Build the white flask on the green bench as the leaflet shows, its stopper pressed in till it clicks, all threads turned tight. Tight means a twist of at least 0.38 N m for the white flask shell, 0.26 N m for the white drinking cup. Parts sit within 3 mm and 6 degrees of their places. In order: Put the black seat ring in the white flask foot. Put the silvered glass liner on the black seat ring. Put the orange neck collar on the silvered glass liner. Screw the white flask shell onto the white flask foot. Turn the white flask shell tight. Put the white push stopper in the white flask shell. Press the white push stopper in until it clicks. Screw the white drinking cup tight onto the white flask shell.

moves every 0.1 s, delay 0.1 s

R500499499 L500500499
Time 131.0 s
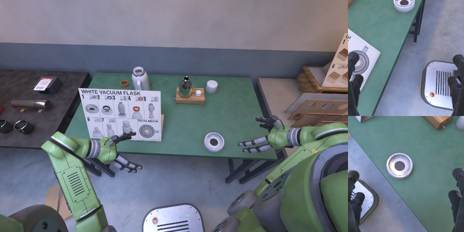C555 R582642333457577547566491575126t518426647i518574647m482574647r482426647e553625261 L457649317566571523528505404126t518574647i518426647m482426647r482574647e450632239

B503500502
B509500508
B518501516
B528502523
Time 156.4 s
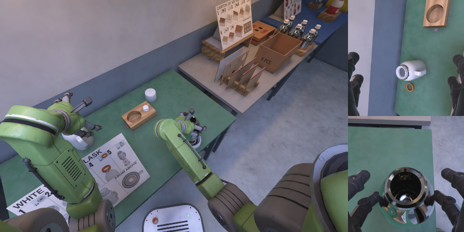C555 R526663359552568552570500429100t519442646i518558647m482547647r482453647e540625265 L418607333479573565558563448126t518574647i518426647m482426647r482574647e444627256

hold
hold
hold
R501506499
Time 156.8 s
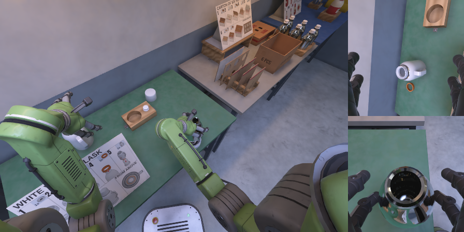C555 R527663359553568551569500428100t519442646i518558647m482547647r482453647e540625265 L418607333479573565558563448126t518574647i518426647m482426647r482574647e444627256

R501513499
R501517499
R500517499500500500500
R500514499
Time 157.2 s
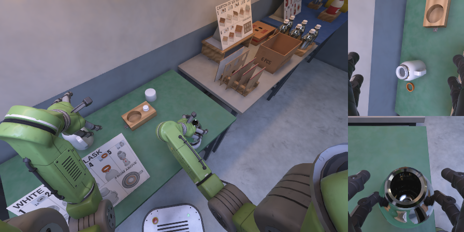C555 R527669359553568550569500427100t519442646i518558647m482547647r482453647e540627265 L418607333479573565558563448126t518574647i518426647m482426647r482574647e444627256

R500509499
hold
hold
hold
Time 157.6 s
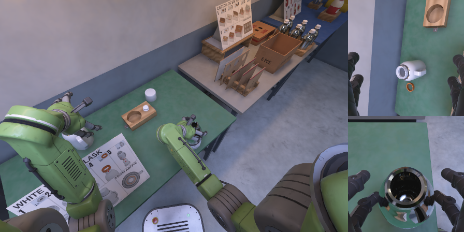C555 R527673359553568550569500427100t519442646i518558647m482547647r482453647e540628265 L418607333479573565558563448126t518574647i518426647m482426647r482574647e444627256

hold
R500499499m500512499r500488499
Rm500516498r500484498
Rm500518497r500482497
R501501499m500510499r500490499
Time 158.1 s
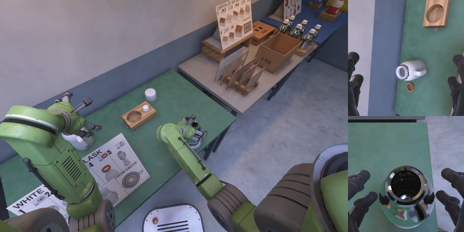C555 R527673359553568551569500427100t519442646i518558647m482558646r482443647e540628265 L418607333479573565558563448126t518574647i518426647m482426647r482574647e444627256

R501501499m500500501r500500501
Rm500495501r500505501
Rm500494501
hold
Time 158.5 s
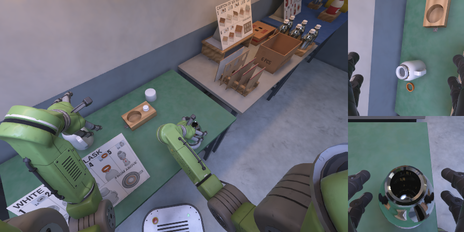C555 R527673359553568550569500427100t519442646i518558647m482560646r482440646e540628265 L418607333479573565558563448126t518574647i518426647m482426647r482574647e444627256

hold
R501483499 L486494508495510510500t500494500i500506500m500506500r500494500
R501465499 L470488518490520521500t500489500i500511500m500511500r500489500
R502453502 L460484524486527528500t500488500i500512500m500512500r500488500
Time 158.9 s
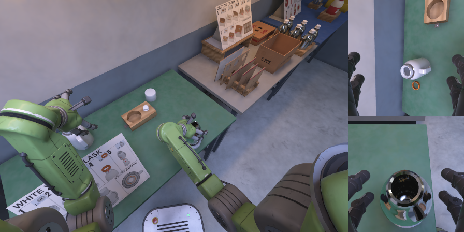C555 R527666359553568551569500428100t519442646i518558647m482558646r482442646e540626265 L411605337477575562539566436120t518568647i518432647m482432647r482568647e441623261

R504451507500498500500 L454482528483531531500t500491500i500511500m500511500r500489500
R510458522499494500500 L452480529482533531500t500494500i500511500m500511500r500489500
R517470536499490500500 L452481529481535531500t500495500i500511500m500511500r500489500
R522479545499488500500 L451483527480536530500t500495500i500511500m500511500r500489500
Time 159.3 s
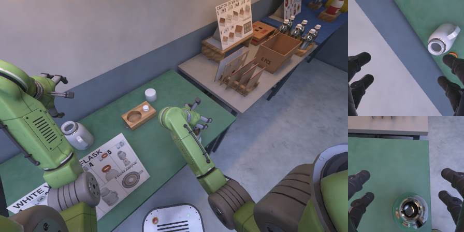C555 R531649368548569554575500434100t519442646i518558647m482558646r482442646e539622269 L391597350471579553474547416096t518558647i518446647m482446647r482554647e432608274

R524483547500487501500 L451488524480536528500t500493500i500510500m500510500r500490500
R526484547500485501500 L457507513479537527500t500492500i500504500m500504500r500496500
R527483546500484501500 L465529501478538526500t500492500i500504500m500504500r500496500
R529482543499482501500 L471543493478539525500t500502500
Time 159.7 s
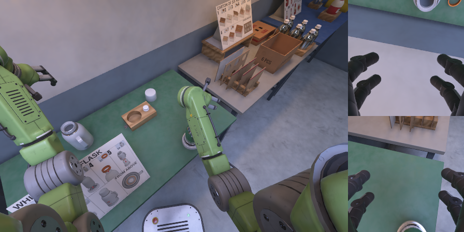C555 R540643386537570561586499449100t519442646i518558647m482558646r482442646e540620276 L374599356467583545426507433080t518550647i518454647m482454647r482546647e425599280

R532480540499481501500 L474549489478539523500t500499500i500510499m500510499r500490499
R534479537499480501500 L475552489477539521500t500498500i500501500m500501500r500499500
R533479531499479501500 L476553490477538519500t500497500i500501500m500501500r500499500
R526481518500481501500 L477554490477539518500t500496499i500496500m500496500r500504500
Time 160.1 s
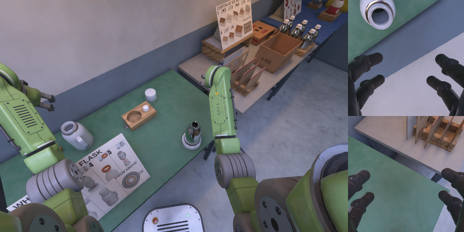C555 R553634404518573566597499475100t519442646i518558647m482558646r482442646e544616288 L362620353464586536407465490073t518548647i518459647m482459647r482541647e424605277

R517484506500485501500 L477554489477540516500t500497500
R508491500500491500500 L476554488477540515500
L476554488477540514500t500499500
R500499498 L475554488477540512500
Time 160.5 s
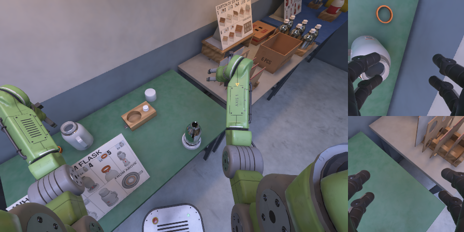C555 R558629407505573568600500493100t519442646i518558647m482558646r482442646e549612293 L351644348463589527431454556073t518545647i518456646m482456646r482544646e422610274

L476554489477541511500e489503503
L476553489478542509500e487500505
L477553489479541508500
L479549489481539507500
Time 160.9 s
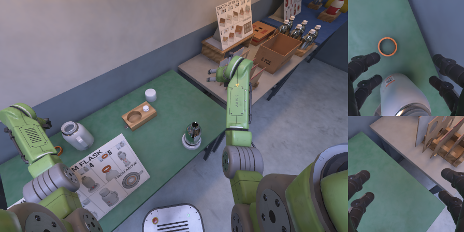C555 R558630407505573568600500493100t519442646i518558647m482558646r482442646e550612293 L341668344465592519485475596073t518544647i518456646m482456646r482544646e417612276

L482543490483535506500
L486532492488527504500
L491521494492518502500
L496510497496509501500
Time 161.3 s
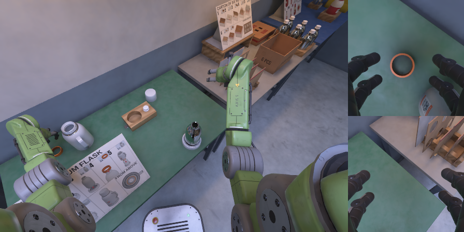C555 R558630407505573568600500493100t519442646i518558647m482558646r482442646e550612292 L333685340467593514531497595073t518544647i518456646m482456646r482544646e410612279

L500502498499503501500
hold
hold
hold
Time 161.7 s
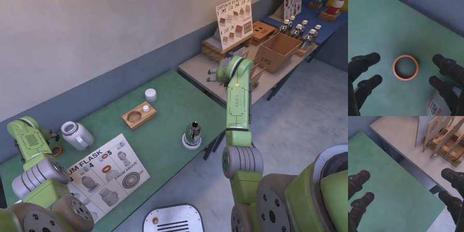C555 R558630407505573568600500493100t519442646i518558647m482558646r482442646e550612292 L332687340466593513536500593073t518544647i518456646m482456646r482544646e409611280

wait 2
R501501499
hold
R501500499
hold
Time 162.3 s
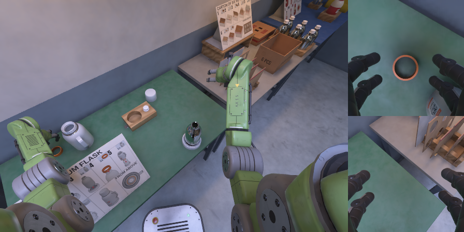C555 R558630407505573568600500493100t519442646i518558647m482558646r482442646e550612292 L332687340466593513536500593073t518544647i518456646m482456646r482544646e409611280

hold
L499510500t500497500i500504500m500504500r500496500
L497521500t500492500i500511500m500511500r500489500
L496527500t500497500i500504500m500504500r500496500
L496528501t500501500i500498500m500498500r500502500
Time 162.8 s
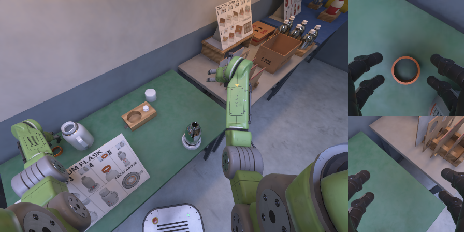C555 R558630407505573568600500493100t519442646i518558647m482558646r482442646e550612293 L331693340467593513536500593062t518540647i518461646m482461646r482538646e407612281

L497523501i500495500
L498515500
L500507499
hold
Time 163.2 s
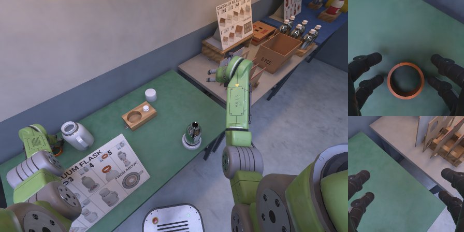C555 R558630407505573568600499493100t519442646i518558647m482558646r482442646e550612292 L330703341467593513536500593068t518542647i518458646m482458646r482542646e403611285

hold
hold
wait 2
Lm500513500r500487500
hold
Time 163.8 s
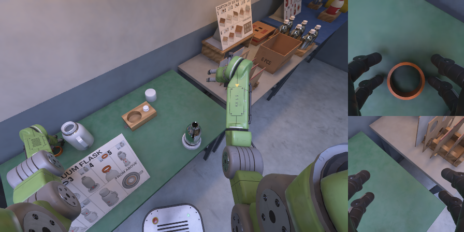C555 R558630407505573568600500493100t519442646i518558647m482558646r482442646e550612292 L330703341466593513536500593068t518542647i518458646m482458646r482542646e403611285

Lm500512500r500488500
Lm500508500r500492500
Lm500512499r500488499
Lm500514498r500486498
L501499499m500515497r500485497
Lm500516497r500484497
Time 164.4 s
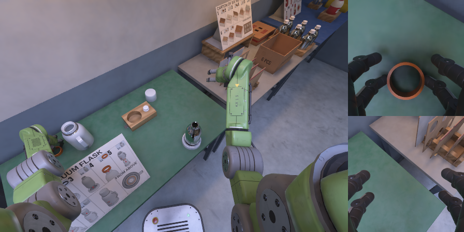C555 R558630407505573568600500493100t519442646i518558647m482558646r482442646e550612292 L330703341466593513536500593068t518542647i518458646m482467647r482533647e402611285

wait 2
L501482499
L501465499500501500500
L502452500500502500500
L503447501500503500500
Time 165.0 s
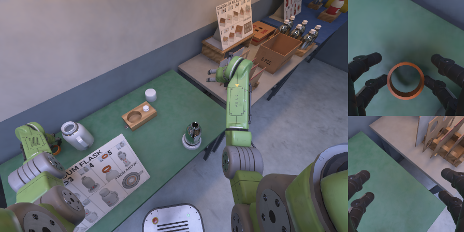C555 R558630407505573568600499493100t519442646i518558647m482558646r482442646e550612292 L330693340467593513537500593068t518542647i518458646m482467647r482533647e406611281

L503444502500504500500
L503444502500505500500
L506445503500506500500
L511447504499507499500
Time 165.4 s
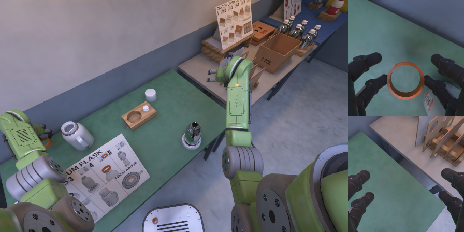C555 R558630407505573568600500493100t519442646i518558647m482558646r482442646e550612293 L331673342467593516542500591068t518542647i518458646m482467647r482533647e408607280

L521451506499508499500
L531457508500510500500
L541467508500512500500
L548476509499513499500
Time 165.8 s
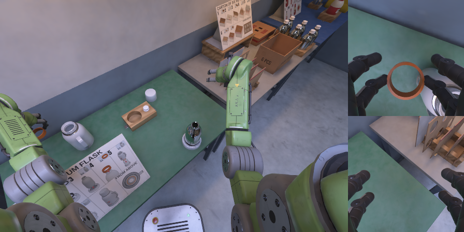C555 R558630407505573568600499493100t519442646i518558647m482558646r482442646e550612292 L339653344469593520553500585068t518542647i518458646m482467647r482533647e414603278

L552485510499513499500
L553492511500513499500
Re500501501 L553497510500513499500e524499491
L553500510500513499500e523503492
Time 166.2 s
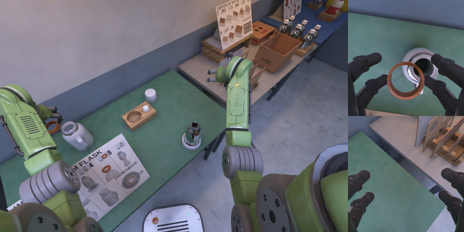C555 R558630407505573568600500493100t519442646i518558647m482558646r482442646e549612293 L360646349473593525568500573068t518542647i518458646m482467647r482533647e424604274

L553501510500513500500e521507492
Re500500502 L554501509500512500500e519512494
Re500497501 L554499509500512499500e517511496
L554501509500513499500
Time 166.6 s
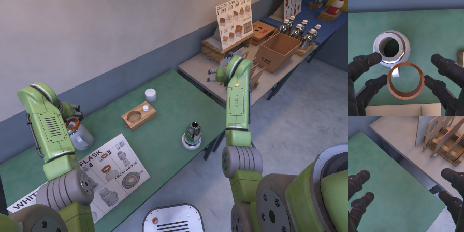C555 R558629407505573568600499493100t519442646i518558647m482558646r482442646e550612293 L383645354478593529581501559068t518542647i518458646m482467647r482533647e433606270

L553500510500513499500
L553501510500513499500
L553501510500513499500
L553500509500512499500
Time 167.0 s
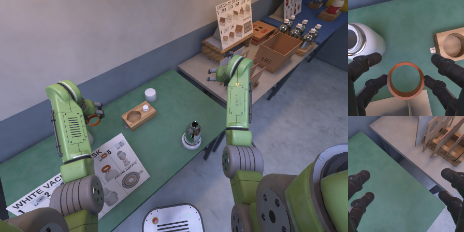C555 R558629407505573568600500493100t519442646i518558647m482558646r482442646e549612293 L406645359484593533590500543068t518542647i518458646m482467647r482533647e440608268

L552501509500512499500
L552501510500513499500
L552500510500513499500
L552500509500513500500
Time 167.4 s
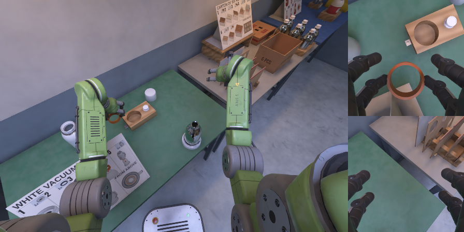C555 R558629407505573568600500493100t519442646i518558647m482558646r482442646e549612293 L429646363491593535597500525068t518542647i518458646m482467647r482533647e445609268

L552501507500513500500
L552501506501513499500
L552501504501513499500
L553501503500513499500
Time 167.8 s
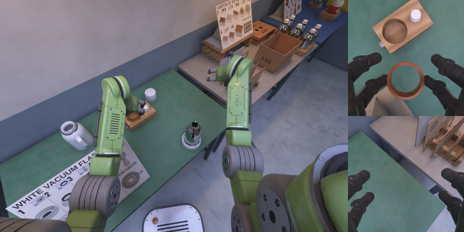C555 R558629407505573568600500493100t519442646i518558647m482558646r482442646e549612293 L455647368498593536600501504068t518542647i518458646m482467647r482533647e452609271

L553502501500513499500
L552503498500513499500
L552502496500513499500
L552503494501514499500
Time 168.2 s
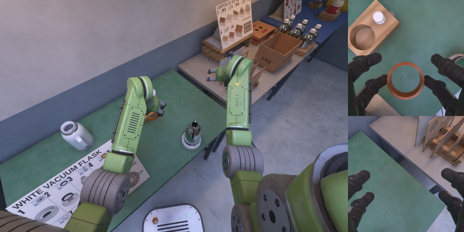C555 R558629407505573568600500493100t519442646i518558647m482558646r482442646e549612293 L476648368504593535599501487068t518542647i518458646m482467647r482533647e456608273

L552503492501514499500
L551504490500513499500
L551503489500513499500
L550504488500514499500
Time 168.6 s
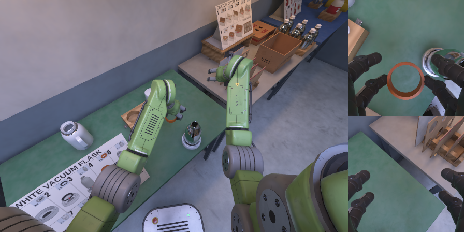C555 R558629407505573568600500493100t519442646i518558647m482558646r482442646e549612293 L499649365511593534594500467068t518542647i518458646m482467647r482533647e463608275

L548504488500513499500
L543503489501512499500
L533502491501509499500
L523501494500506499500
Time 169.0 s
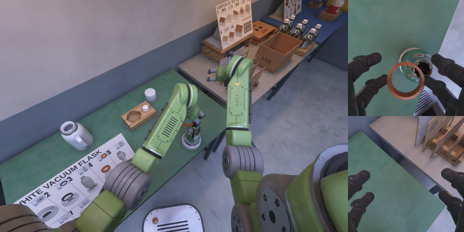C555 R558629407505573568600500493100t519442646i518558647m482558646r482442646e549612293 L521651361518593531586500449068t518542647i518458646m482467647r482533647e470608277

L511500496500504499500
hold
hold
hold
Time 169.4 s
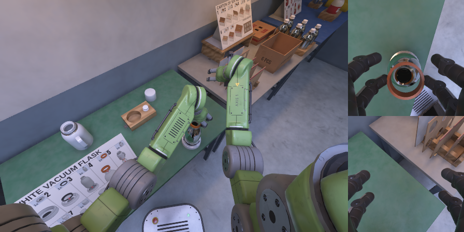C555 R558629407505573568600500493100t519442646i518558647m482558646r482442646e549612293 L527652359520593530583500444068t518542647i518458646m482467647r482533647e472608277

hold
hold
L499499499
L498499499
hold
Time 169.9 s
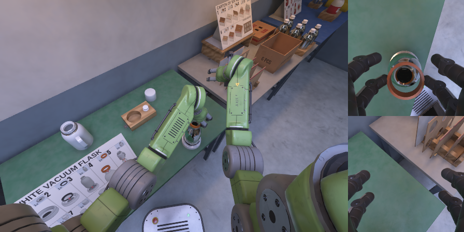C555 R558629407505573568600500493100t519442646i518558647m482558646r482442646e549612293 L527652359521593530583500444068t518542647i518458646m482467647r482533647e472608277

L498499499
hold
hold
L499506499
L499513500
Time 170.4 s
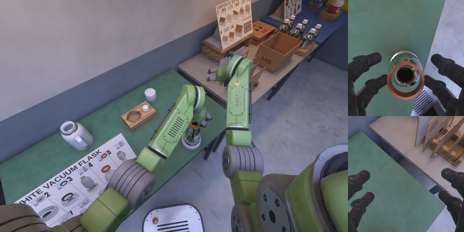C555 R558629407505573568600500493100t519442646i518558647m482558646r482442646e549612293 L527652360521593530583500444068t518542647i518458646m482467647r482533647e472608277

L499516500
L499516499
L499513499
L499509498
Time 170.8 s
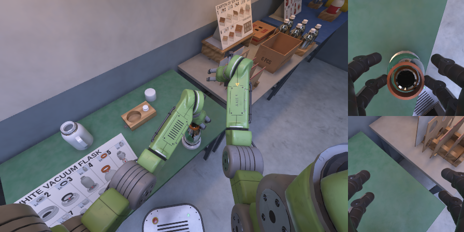C555 R558629407505573568600500493100t519442646i518558647m482558646r482442646e549612293 L527658360520593530583500444068t518542647i518458646m482467647r482533647e472610277

hold
L499501498
hold
hold
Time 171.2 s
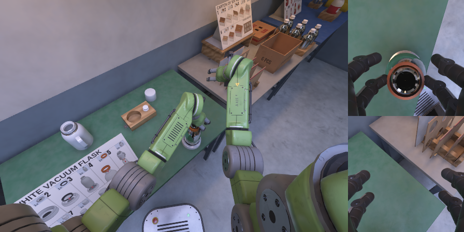C555 R558629407505573568600500493100t519442646i518558647m482558646r482442646e549612293 L527661360521593530583500444068t518542647i518458646m482467647r482533647e471611277

Lm500491500r500509500
Lm500485500r500515500
L499499499m500484500r500516500
Lm500489499r500511499
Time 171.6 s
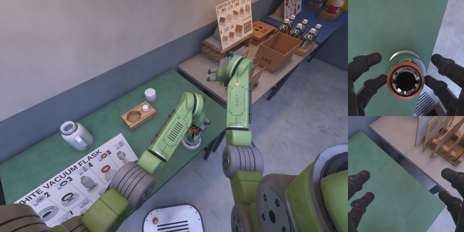C555 R558629407505573568600500493100t519442646i518558647m482558646r482442646e549612293 L527661360521593530583500444068t518542647i518458646m482458648r482542648e471611277

Lm500500499r500500499
Lm500504499r500496499
Lm500505500r500495500
hold
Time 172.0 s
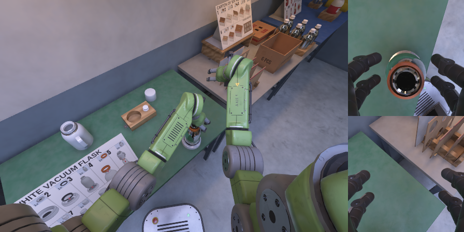C555 R558629407505573568600500493100t519442646i518558647m482558646r482442646e549612293 L527661360521593530583500444068t518542647i518458646m482454647r482546647e471611277

Lm500502500
hold
hold
L494483500500497499500i500499500
L486468502501492497500
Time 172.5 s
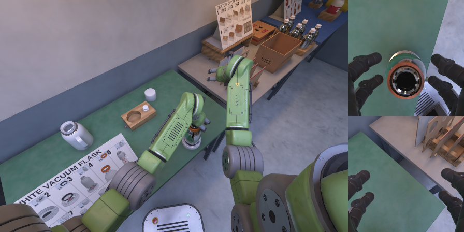C555 R558629407505573568600500493100t519442646i518558647m482558646r482442646e549612293 L526659360520593530584499445068t518542647i518458646m482457647r482543647e471611277

L468473506502480492500
L450488509503469488500
L441496511503464485500
L439499512504463485500
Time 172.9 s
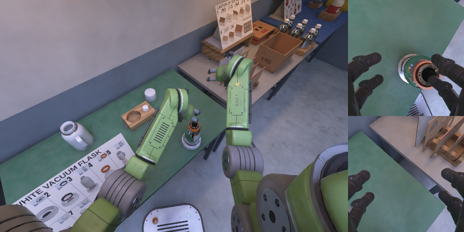C555 R558629407505573568600500493100t519442646i518558647m482558646r482442646e549612293 L511651364521589540596488475069t518542647i518457646m482457647r482543647e465613272

L440501512505464485500
L441502512505464484500
L441502510504464484500
L441501508504465484500
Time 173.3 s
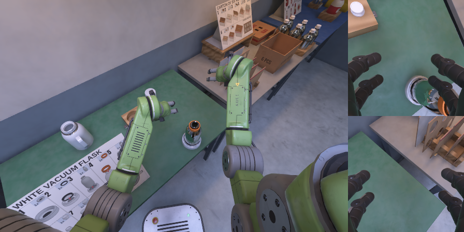C555 R558629407505573568600500493100t519442646i518558647m482558646r482442646e549612293 L485652370516581556590465526069t518542647i518457646m482457647r482543647e455620264

L441501505503466484500
L440501504502467485500
L440501502500467485500
L440501499499467485500
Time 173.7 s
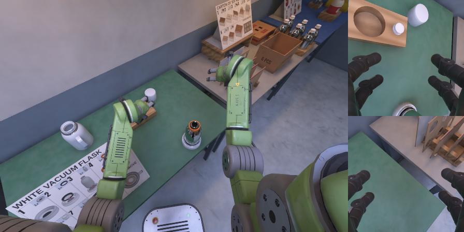C555 R558629407505573568600500493100t519442646i518558647m482558646r482442646e549612293 L459652373505577564555445562069t518542647i518457646m482457647r482543647e450624258

L440501497497468486500
L440500495496468486500e492494508
L440500493495468486500
L441500491494469486500
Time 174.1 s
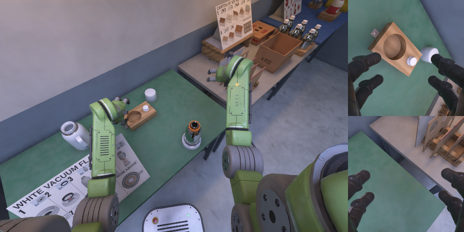C555 R558630407505573568600500493100t519442646i518558647m482558646r482442646e549612293 L432653371493580559506441580069t518542647i518457646m482457647r482543647e447625259

L441500489492468486500
L440499489491467486500
L441499489490467486500
L442499488489466486500
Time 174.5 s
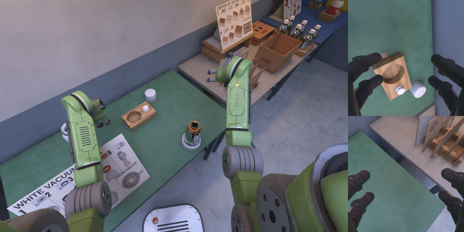C555 R558630407505573568600500493100t519442646i518558647m482558646r482442646e549612293 L403654366486590542449458575069t518542647i518457646m482457647r482543647e438619270

L441499487488465487500
L441499486486465487500
L444499486485465486500
L449499486485467487500
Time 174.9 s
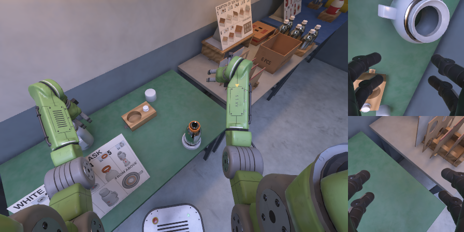C555 R558630407505573568600500493100t519442646i518558647m482558646r482442646e549612292 L381655360490598519414481548069t518542647i518457646m482457647r482543647e427612281

L460498488487474491500
L472498491491482494500
L487498495495491497500
L497497497
